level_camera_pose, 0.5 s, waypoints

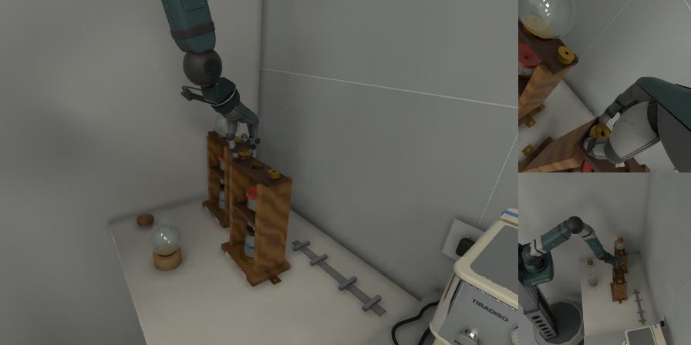R -30 249 671, 3 100 -3, 73 0 68, 15, tips 18 27 124, 15 70 126, 6 43 74. Base. Camera 540, 2 41 91, 100 -4 0
R493562418503600497573500568015t500500500i500500500m500500500 B500500500

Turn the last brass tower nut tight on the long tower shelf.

R493562417522597487551500586018t498497500
